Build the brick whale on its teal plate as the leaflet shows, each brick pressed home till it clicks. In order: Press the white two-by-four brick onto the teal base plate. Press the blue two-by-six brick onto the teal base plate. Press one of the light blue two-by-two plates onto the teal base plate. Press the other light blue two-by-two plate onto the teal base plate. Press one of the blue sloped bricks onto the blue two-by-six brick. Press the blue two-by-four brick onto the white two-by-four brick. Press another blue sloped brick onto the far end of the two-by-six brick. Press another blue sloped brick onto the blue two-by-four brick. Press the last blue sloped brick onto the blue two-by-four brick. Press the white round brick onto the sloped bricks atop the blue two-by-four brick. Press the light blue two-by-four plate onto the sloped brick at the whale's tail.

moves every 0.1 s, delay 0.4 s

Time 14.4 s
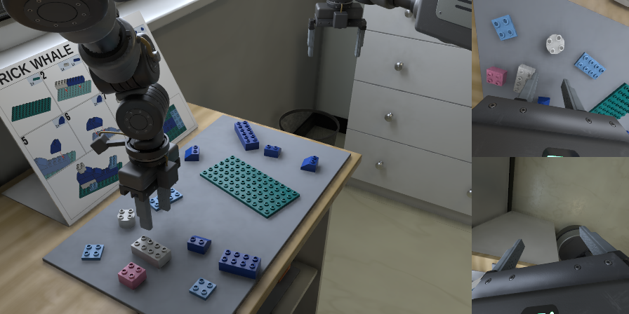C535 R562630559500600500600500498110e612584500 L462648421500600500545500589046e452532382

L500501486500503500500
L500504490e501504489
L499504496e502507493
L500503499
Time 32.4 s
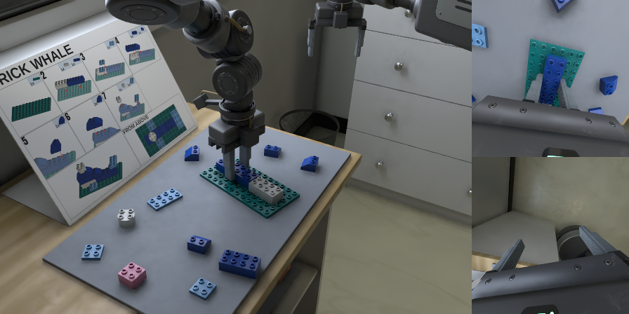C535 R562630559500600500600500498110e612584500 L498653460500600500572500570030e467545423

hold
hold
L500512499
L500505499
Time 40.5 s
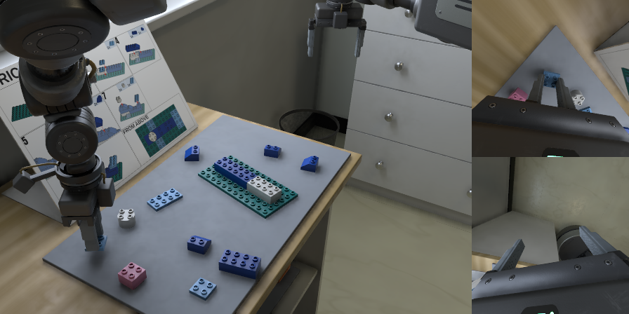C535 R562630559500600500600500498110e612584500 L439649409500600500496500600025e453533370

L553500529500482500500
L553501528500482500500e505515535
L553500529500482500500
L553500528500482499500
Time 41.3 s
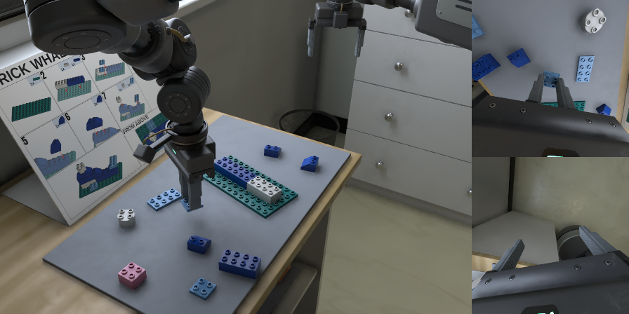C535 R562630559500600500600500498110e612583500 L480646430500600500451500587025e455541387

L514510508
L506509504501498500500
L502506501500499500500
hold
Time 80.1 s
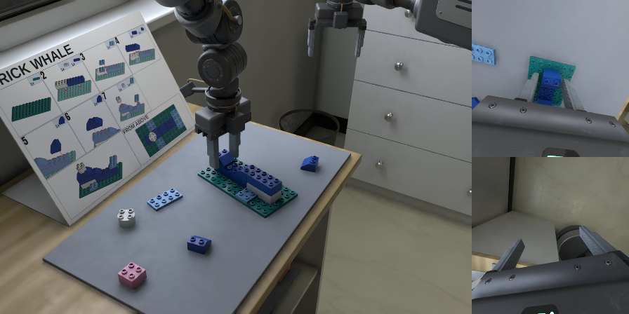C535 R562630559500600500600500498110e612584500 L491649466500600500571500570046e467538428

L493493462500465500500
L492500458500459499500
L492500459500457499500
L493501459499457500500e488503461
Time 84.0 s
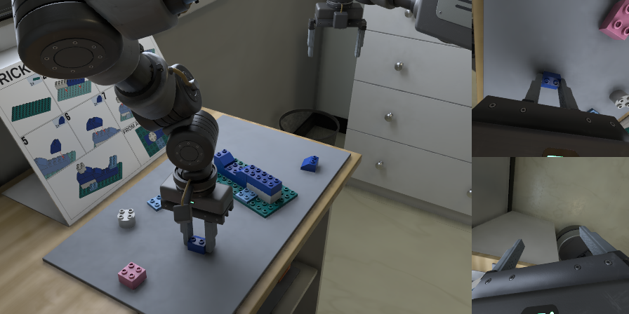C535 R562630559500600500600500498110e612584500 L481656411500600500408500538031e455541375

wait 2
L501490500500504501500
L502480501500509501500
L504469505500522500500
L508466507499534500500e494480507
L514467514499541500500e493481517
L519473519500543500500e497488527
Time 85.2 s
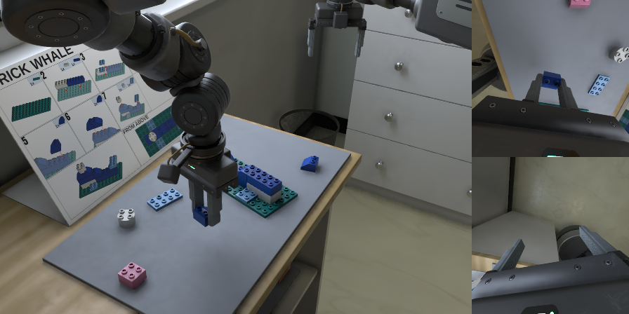C535 R562630559500600500600500498110e612583500 L485641415500600500437500577031e452534377

L529500529500542500500e511505550
L529501529500542500500e513504549
L528501528500542500500e516504547
L528503528500541500500e518506544
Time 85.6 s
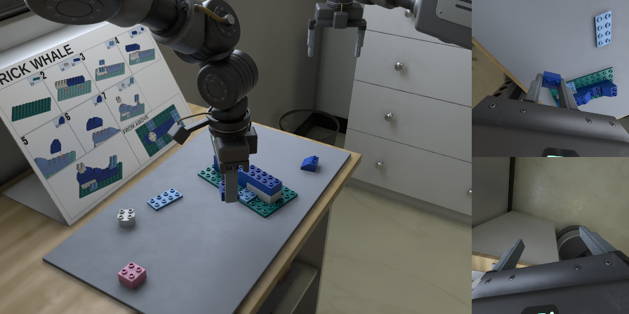C535 R562630559500600500600500498110e612583500 L496637425500600500490500600031e453534392

L525506525500534500500e518508537
L520509520500525499500e516508528
L512510511501513499500
L505509504501505500500
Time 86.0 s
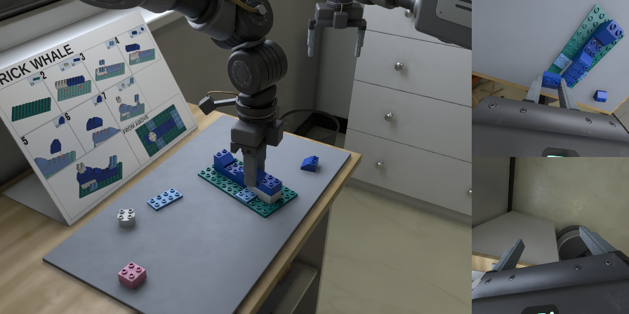C535 R562630559500600500600500498110e612583500 L507638437500600500547501588031e459536412

L501506500
L499503500
L500501500
hold
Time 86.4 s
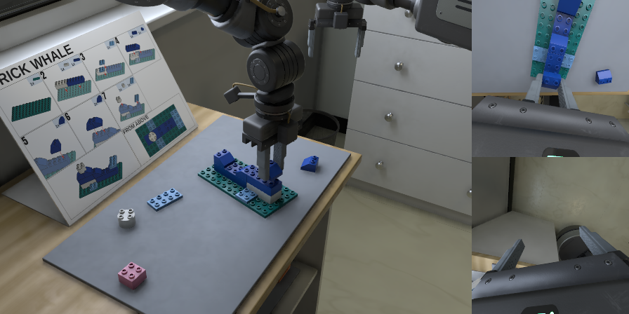C535 R562630559500600500600500498110e612584500 L514641444500600500571500570031e465539424

hold
hold
L500502499
L500504500
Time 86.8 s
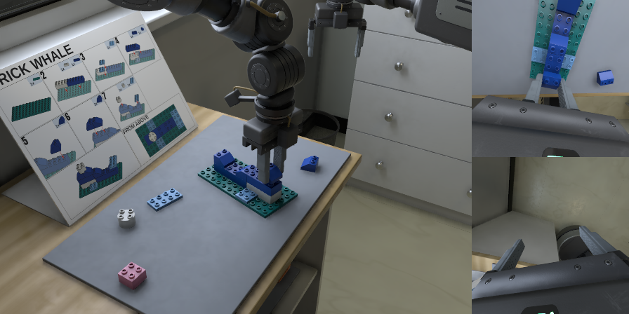C535 R562630559500600500600500498110e612584500 L514642444500600500571500570031e465540424

L500505500
L500504500
L500503500
hold
hold
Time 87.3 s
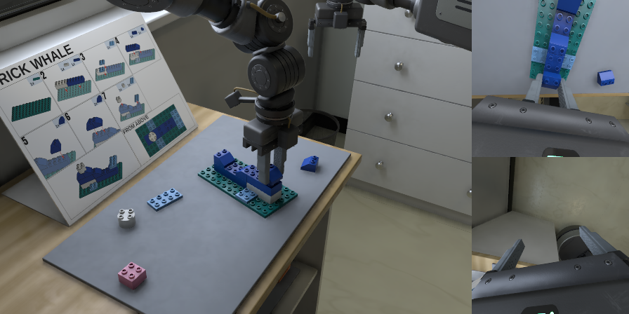C535 R562630559500600500600500498110e612584500 L514643443500600500571500570031e465541424

L500500500
L500498500
L500498499
L500499499
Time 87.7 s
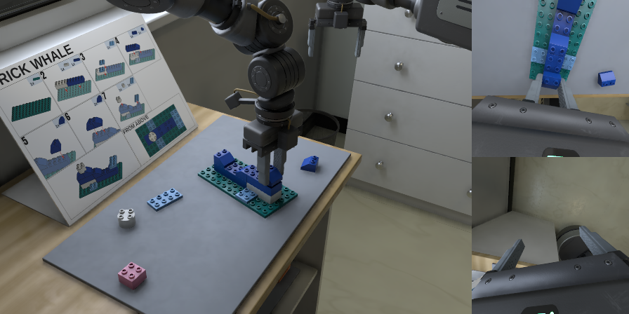C535 R562630559500600500600500498110e612584500 L514644444500600500571500570031e466541424

L500502499
L500504500
hold
hold
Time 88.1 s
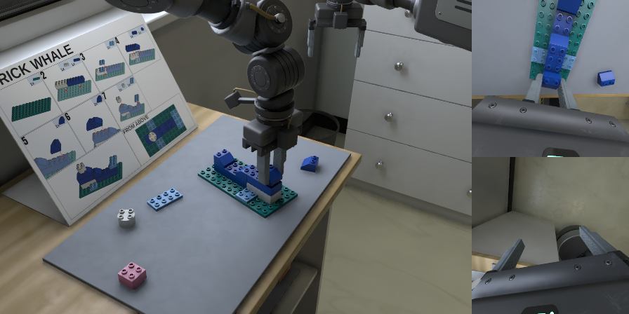C535 R562630559500600500600500498110e612584500 L514643443500600500571500570031e465541423

L500505500500501500500
L500508500
L500510500
L500510500
hold
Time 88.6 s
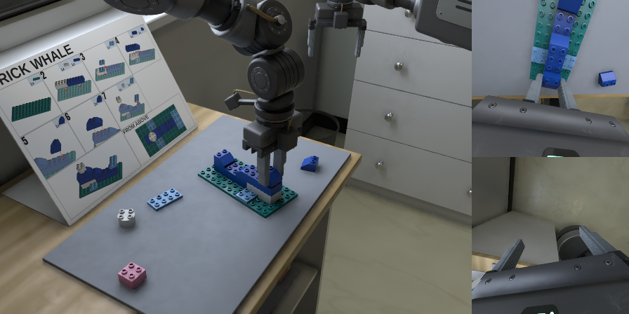C535 R562630559500600500600500498110e612584500 L514644443500600500571500570031e465541423

hold
L500505500
L500501500
L500500500
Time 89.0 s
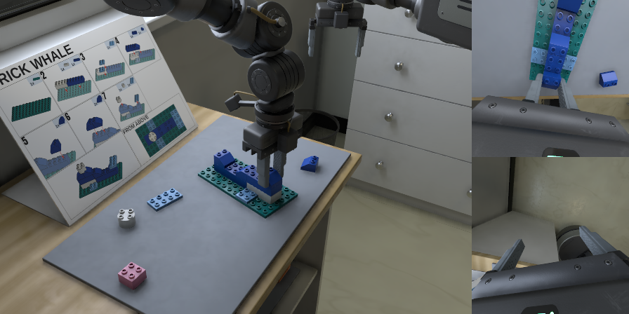C535 R562630559500600500600500498110e612584500 L514645443500600500572500570031e466542423

hold
hold
hold
hold
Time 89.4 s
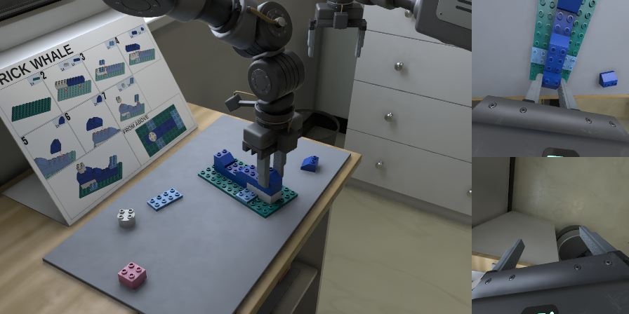C535 R562630559500600500600500498110e612584500 L514645443500600500572500570031e466542423

L500500500500500500515
hold
hold
hold
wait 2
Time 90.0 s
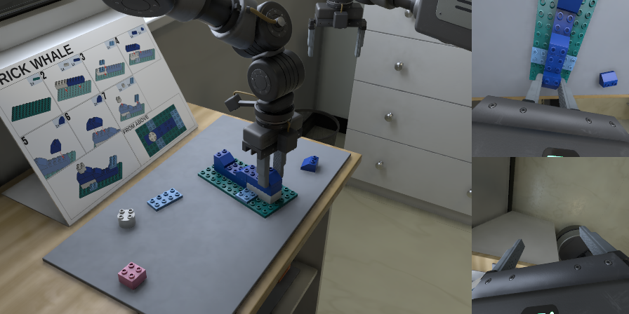C535 R562630559500600500600500498110e612584500 L514645443500600500572500570031e466542423

L500491500
L502481501500499500500
L508470510500496500500
L516467519500492500500e509477528
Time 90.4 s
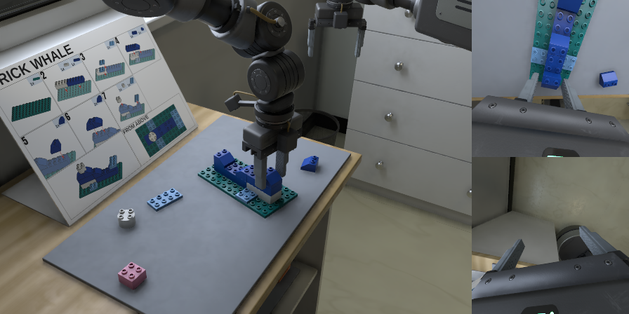C535 R562630559500600500600500498110e612584500 L514645443500600500572500570046e466542423

L526476532500488500500e521484540
L534490541499485500500e531496545
L538499545499483500500e537505544
L537505544500483500500e538508539
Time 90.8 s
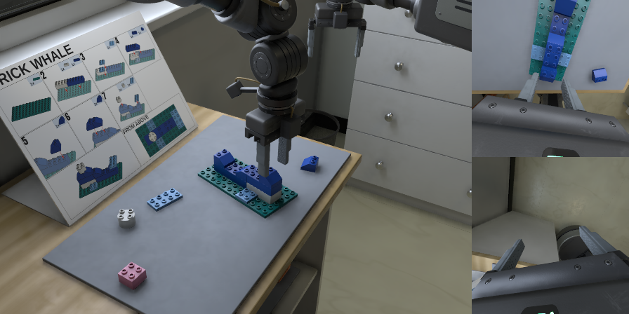C535 R562630559500600500600500498110e612584500 L516636446500600500569500572046e465538425

L531518537500483500500
L523531527500485500500
L512536514500488500500
L504531505501492500500
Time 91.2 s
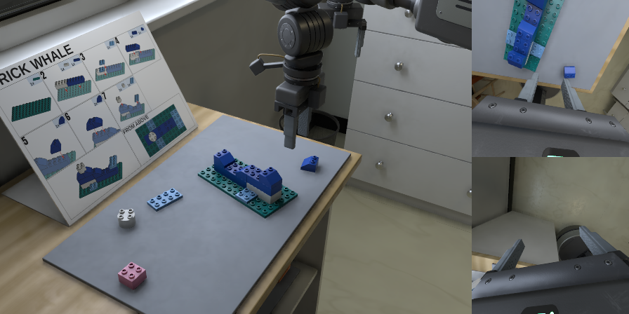C535 R562630559500600500600500498110e612584500 L529632461500600500553500585046e476535441

L499522500
L500513500
L500506500
hold
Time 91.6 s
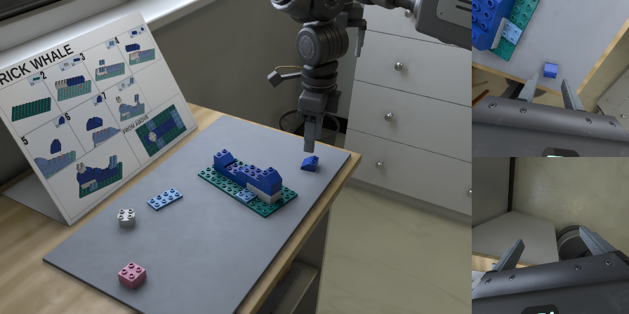C535 R562630559500600500600500498110e612584500 L537644471500600499536501593046e488543449

L500501500
hold
hold
hold
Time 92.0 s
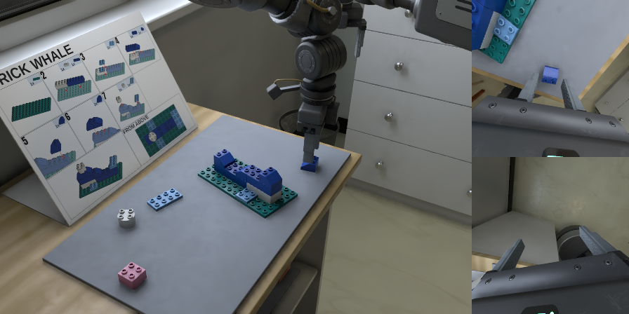C535 R562630559500600500600500498110e612584500 L537649471500600500534500594046e490548448

L500507499
L500515500
L500517500
L500514500
L500510499
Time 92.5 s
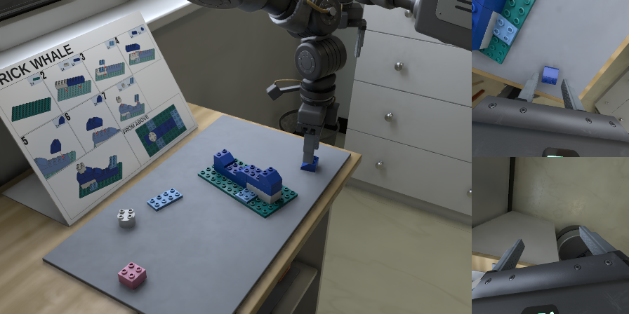C535 R562630559500600500600500498110e612584500 L537649471500600500534500594046e490548448

hold
L500501500
hold
hold
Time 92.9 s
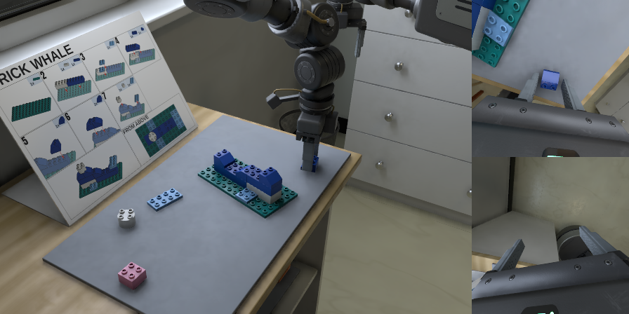C535 R562630559500600500600500498110e612584500 L537654471500600500534500594046e491552447

L500500500500500500460
L500500500500500500460
L500500500500500500460
hold
hold
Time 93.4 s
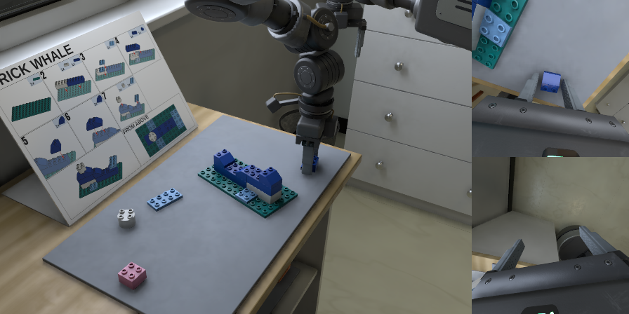C535 R562630559500600500600500498110e612584500 L537656471500600500534500594046e491553447

hold
L500492500500501500500
L499482499500502500500
L494469497500507500500e487475503
L488461491500511500500e481467501
L477462484500515500500
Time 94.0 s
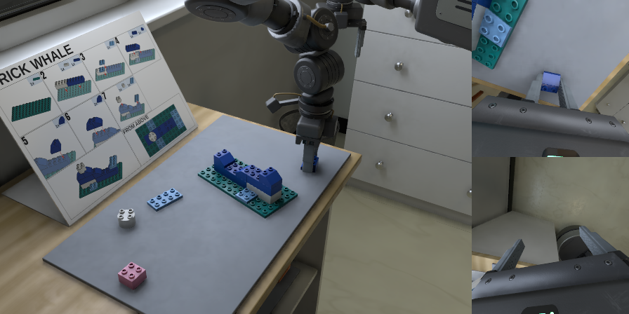C535 R562630559500600500600500498110e612584500 L537656471500600500534500594031e491553447

L467471476499516500500
L459484471499516500500
L456494469500515500500
L457501470500515500500
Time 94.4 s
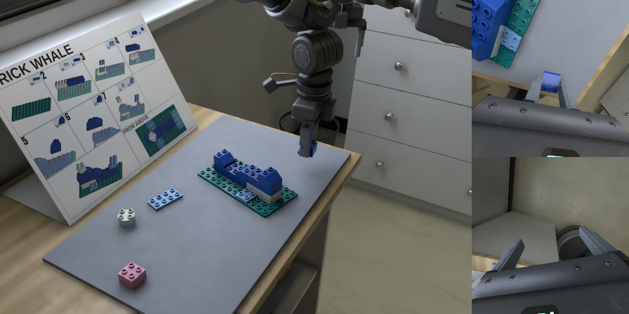C535 R562630559500600500600500498110e612583500 L534643469500600501544500590031e487544448

L462504472500514500500
L474507479500509500500
L484510485500505500500
L493510492
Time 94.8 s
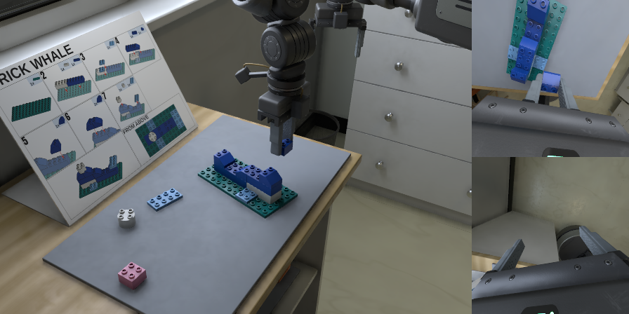C535 R562630559500600500600500498110e612584500 L518637458500600500562500578031e473536437

L499508497
L501505499
Le501499503
hold
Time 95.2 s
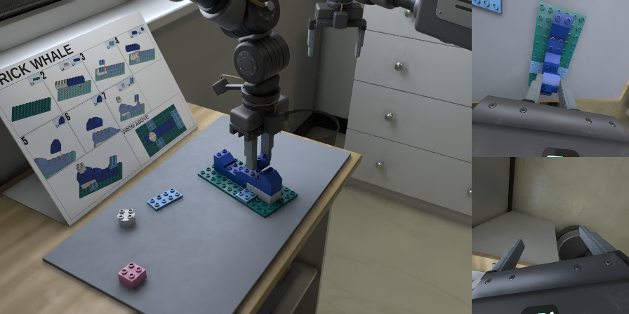C535 R562630559500600500600500498110e612584500 L508640450500600500571500570031e464535425

hold
hold
L501502499
L501505499
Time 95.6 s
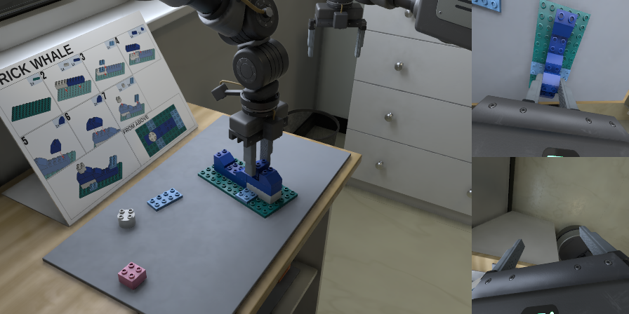C535 R562630559500600500600500498110e612584500 L508642449500600500571500570031e464537424

L501506499
L500504500
L500503500
hold
hold
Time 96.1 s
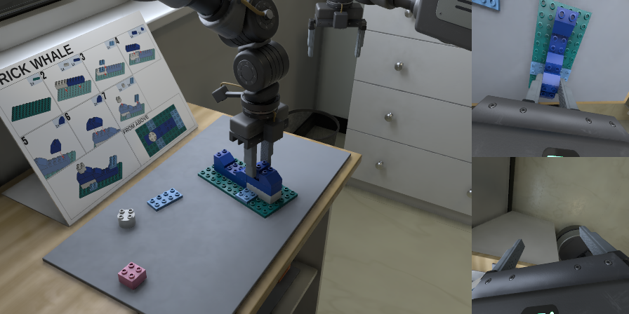C535 R562630559500600500600500498110e612584500 L508643449500600500571500570031e465537424

L500505500
L500508500
L500510500
L500510500
L500510499
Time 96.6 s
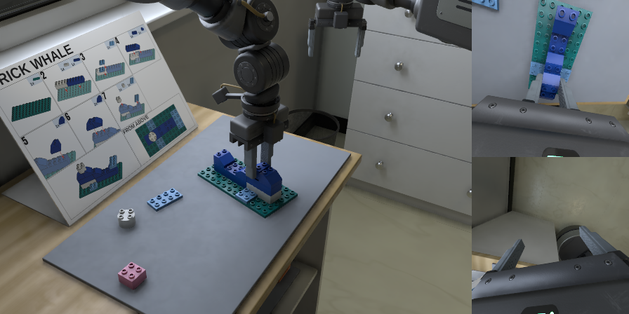C535 R562630559500600500600500498110e612584500 L508644449500600500571500570031e465538424

hold
L500505499
L500501499
hold
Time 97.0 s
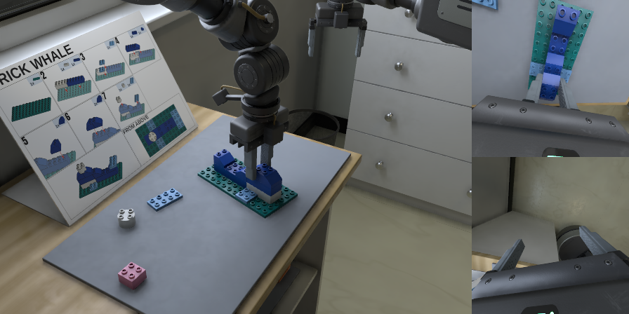C535 R562630559500600500600500498110e612584500 L508645449500600500571500570031e465538424

L500500499
hold
hold
hold
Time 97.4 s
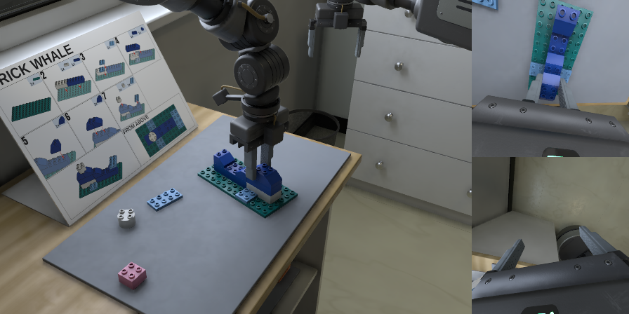C535 R562630559500600500600500498110e612584500 L508645449500600500571500570031e465539424

L500500500500500500515
hold
hold
hold
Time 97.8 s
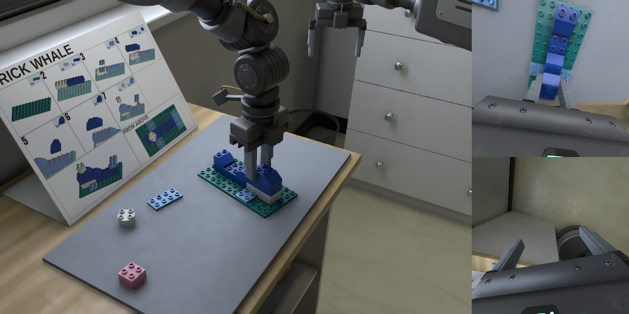C535 R562630559500600500600500498110e612584500 L508645449500600500571500570031e465539424

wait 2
L500490500
L498480500
L488474496500498500500
L475476490499495500500
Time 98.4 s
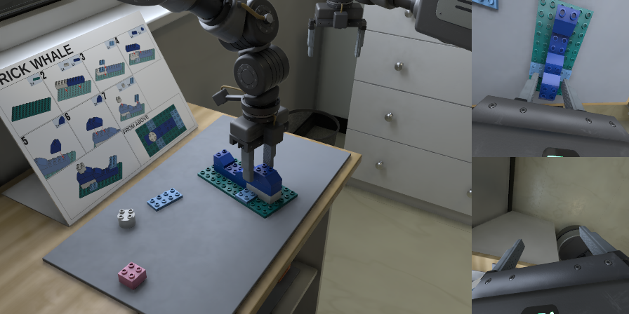C535 R562630559500600500600500498110e612584500 L508645449500600500571500570046e465539424

L459484484499488500500
L448494480500482500500e478484453
L441500478500478500500e481488450
L441500478500477500500e485489452
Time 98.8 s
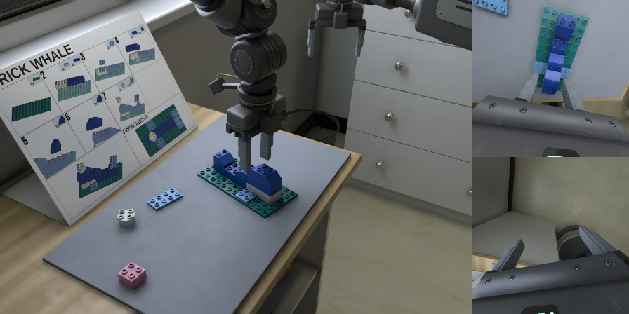C535 R562630559500600500600500498110e612584500 L505637448500600500570500571046e463534423

L442500479500477500500e488491453
L442499478500477500500e491491456
L442500478500477500500e494492462
L443502478500477500500
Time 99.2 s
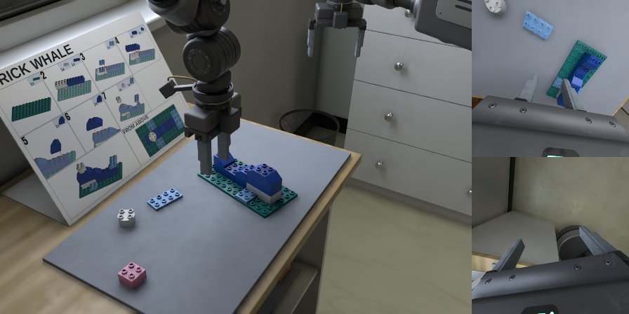C535 R562630559500600500600500498110e612584500 L485635440500600500551500586046e455527406

L449511481500478500500
L457521484500479501500
L474528491500484501500
L489530496500489501500
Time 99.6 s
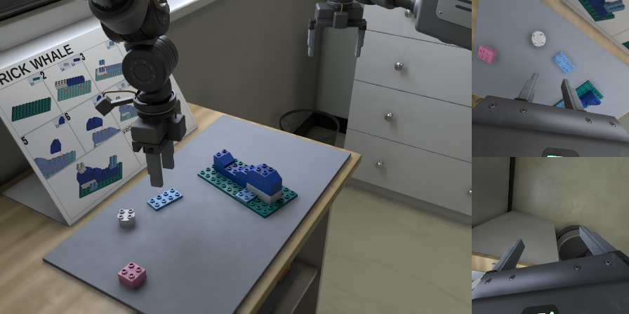C535 R562630559500600500600500498110e612584500 L462634432501600500521500598046e451524389

L499523500500495500500
L501514500
L501507500
hold
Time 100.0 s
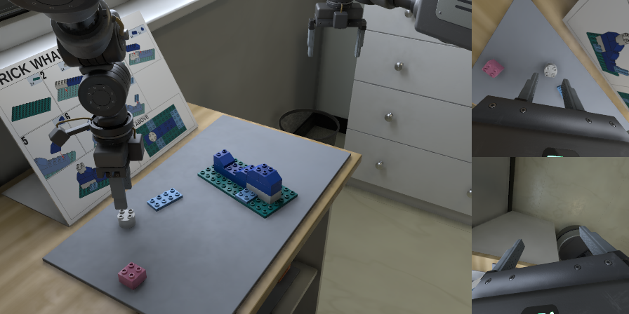C535 R562630559500600500600500498110e612584500 L447643427500600500495500600046e451528384

hold
hold
L500507501
L500514501
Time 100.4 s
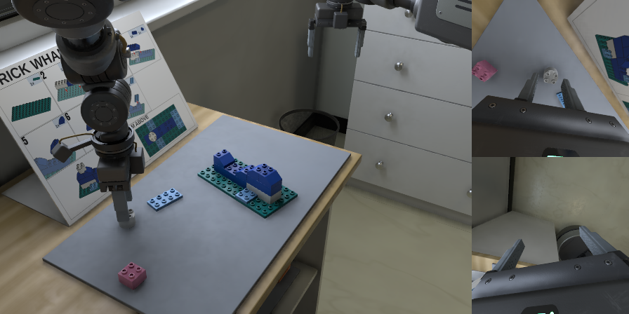C535 R562630559500600500600500498110e612584500 L447649426501600500492500600046e452533386

L500517500
L500513500
L500509500
L500504500
hold
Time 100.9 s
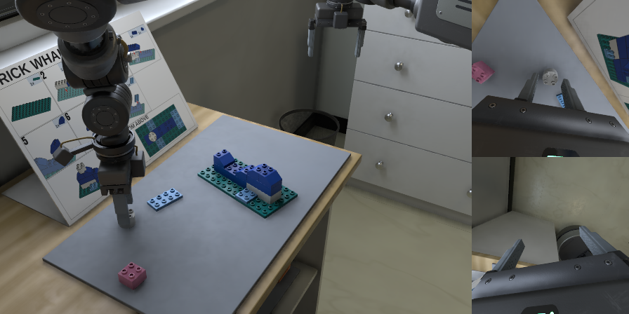C535 R562630559500600500600500498110e612584500 L447651427500600500492500600046e453535387

hold
hold
hold
L500500500500500500460
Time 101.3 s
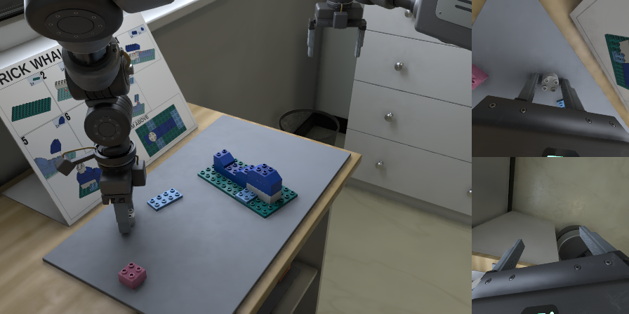C535 R562630559500600500600500498110e612584500 L447655427500600500492500600046e454537389

L500500500500500500460
L501500500500500500460
L501500500500500500465
hold
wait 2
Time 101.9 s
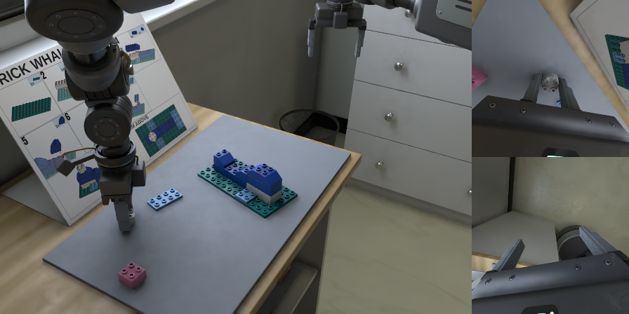C535 R562630559500600500600500498110e612584500 L447655427500600500492500600031e454537389

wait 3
L500490500
L501479500500498500500e495483494
L506462502500493500500
L513453504500488500500
L526452508500485500500
L539462512499484500500
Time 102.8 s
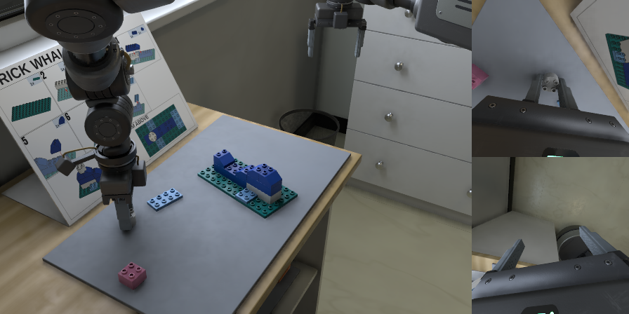C535 R562630559500600500600500498110e612584500 L447654427500600500492500600030e453537388

L550477516499484500500
L557490518500484500500e502502524
L559499518500484499500
L560500519500484499500
